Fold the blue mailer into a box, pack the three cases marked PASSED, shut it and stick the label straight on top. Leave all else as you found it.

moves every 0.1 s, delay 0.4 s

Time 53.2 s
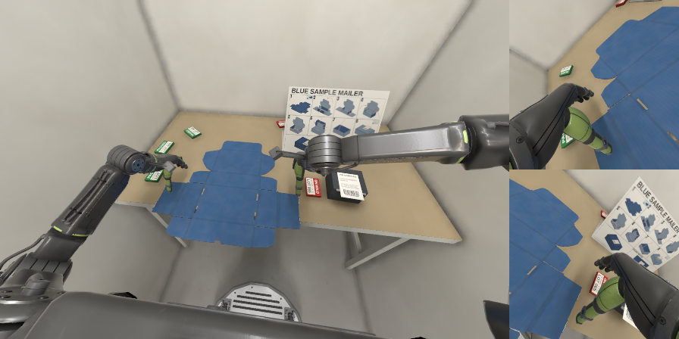C549 R538612336498600493513508599096t515488623i521606624m504606626r487607622l472604602e604536288 L427629352500600500480500402096t515512623i521394624m504394625r487393622l472396602e391602262 E507549

R475510478485508520500
R470507476482511524500
R466503476479513527500
R464497477477515529500
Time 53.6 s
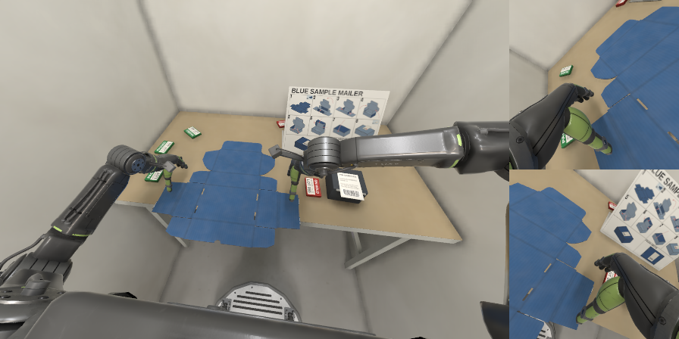C549 R531616330481596481516522596096t515488623i521606624m504606626r487607622l472604602e605542288 L427630352500600500480500402096t515512623i521394624m504394625r487393622l472396602e391602262 E507549

R462490481475518531500
R462483486473521533500
R465475493470524536500
R472469504468527537500
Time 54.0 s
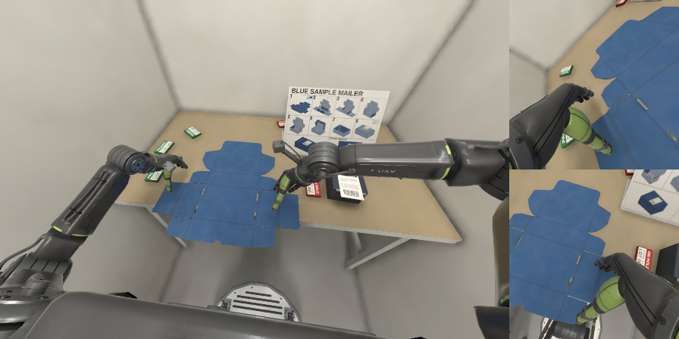C549 R516618320444574463517554582096t515488623i521606624m504606626r487607622l472604602e608553287 L427629352500600500480500402096t515512623i521394624m504394625r487393622l472396602e391602262 E507549

R480466516465530537500
R490465528462533538500
R501465541460536540500
R512467552458537542500
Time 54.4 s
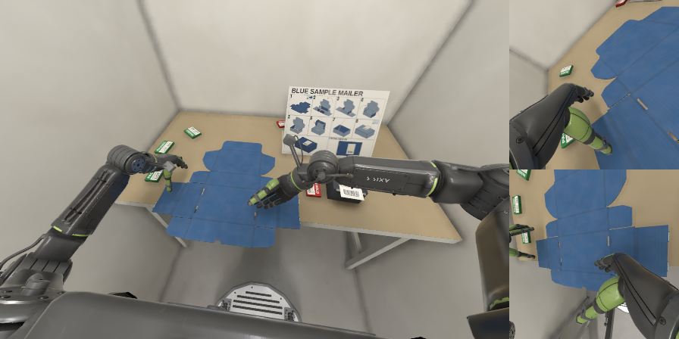C549 R499608316407519468501588548096t515488623i521606624m504606626r487607622l472604602e610567283 L427630352500600500480500402096t515512623i521394624m504394625r487393622l472396602e391602262 E507549

R519471557459537542500
R522476556462535541500
R523480552465532540500
R521485545467528539500
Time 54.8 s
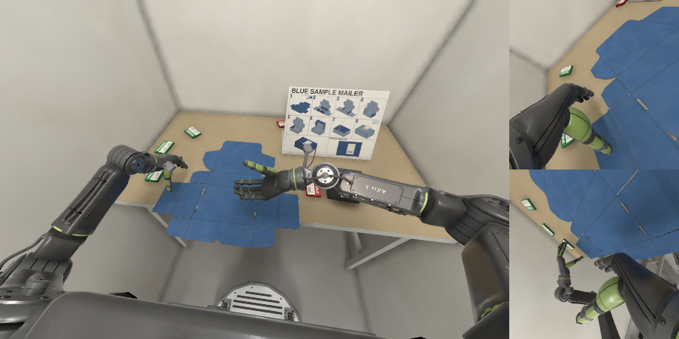C549 R496591332412459524459591504096t515488623i521606624m504606626r487607622l472604602e610583276 L427630352500600500480500402096t515512623i521394624m504394625r487393622l472396602e391602262 E507549

R519488538469526538500
R517493530471524538500e473516509
R515498523472523537500e472513510
R514503517473522537500e471512510
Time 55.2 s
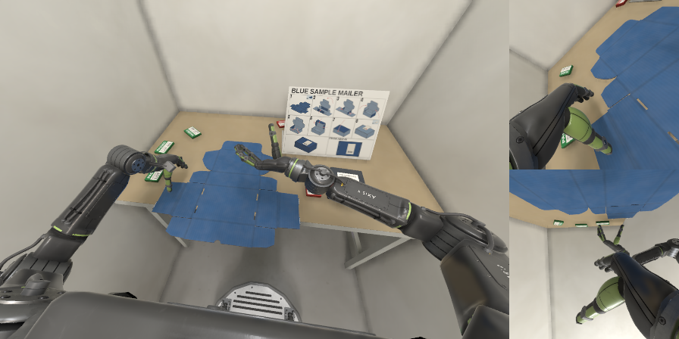C549 R508581359470452582413549496096t515488623i521606624m504606626r487607622l472604602e603593276 L427630352500600500480500402096t515512623i521394624m504394625r487393622l472396602e391602262 E507549

R513509511473522536500e471510509
R513514506473521534500e473509507
R514517501474521533500e475508505
R515520497474522532500e478507504
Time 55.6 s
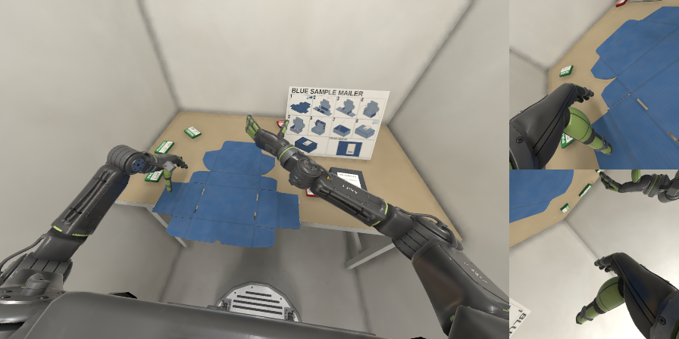C549 R516581371515485598401503516096t515488623i521606624m504606626r487607622l472604602e595598279 L427629352500600500480500402096t515512623i521394624m504394625r487393622l472396602e391602262 E507549

R517522494474522531500e481505504
R518523491475522530500e484504502
R518522489476522528500e487504501
R518521487477521526500e490503501
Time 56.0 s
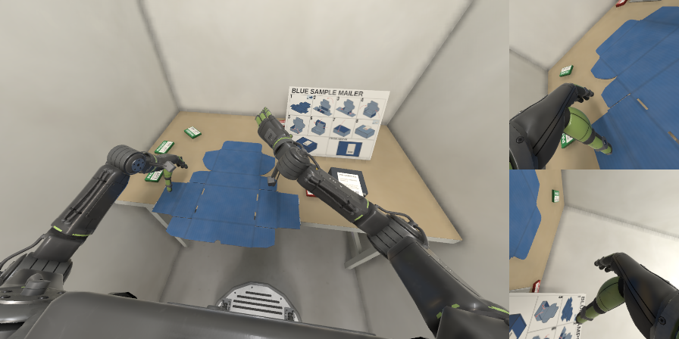C549 R524591374540544580425466556096t515488623i521606624m504606626r487607622l472604602e582603282 L427630352500600500480500402096t515512623i521394624m504394625r487393622l472396602e391602262 E507549

R518519486479520523500e493502501 L501499499
R517516486481519520500e495501500
R514513487483517517500e495501500
R512510488485514514500e497501500
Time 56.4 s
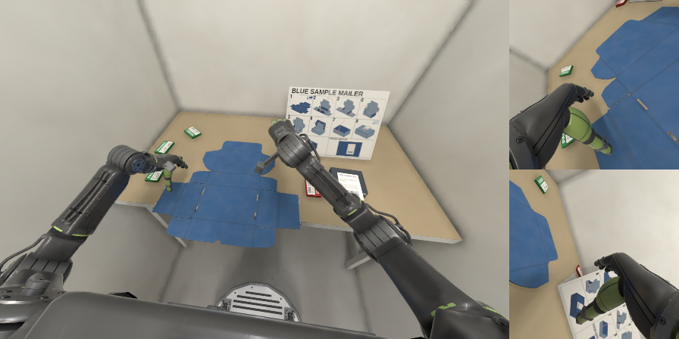C549 R531603369531584544464468588096t515488623i521606624m504606626r487607622l472604602e576605282 L427630352500600500480500402096t515512623i521394624m504394625r487393622l472396602e391602262 E507549

R510507489488512512500e498501500
R508504491491509509500e499500500
R505502493494505505500
R503501496497503502500
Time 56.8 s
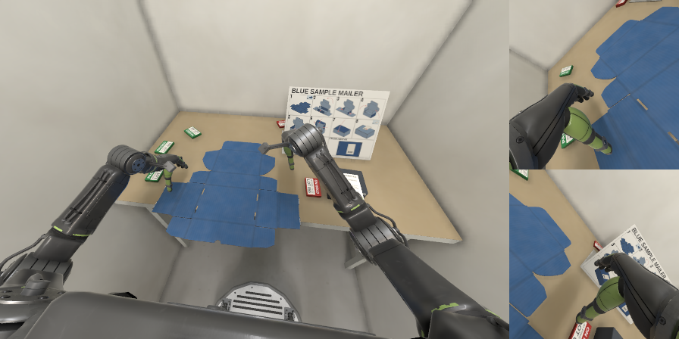C549 R536611362511599512497488599096t515488623i521606624m504606626r487607622l472604602e575606282 L427630352500600500480500402096t515512623i521394624m504394625r487393622l472396602e391602262 E507549

R501500498499501501500
hold
hold
hold
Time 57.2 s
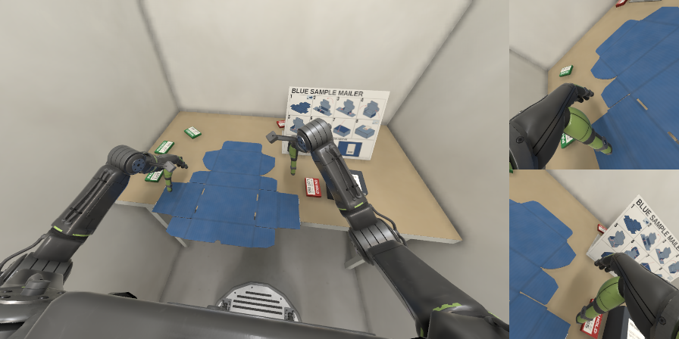C549 R538613358500600499509501600096t515488623i521606624m504606626r487607622l472604602e575606282 L427630352500600500480500402096t515512623i521394624m504394625r487393622l472396602e391602262 E507549

B494501507
B483502520
R500497497 B476503527
B481502522
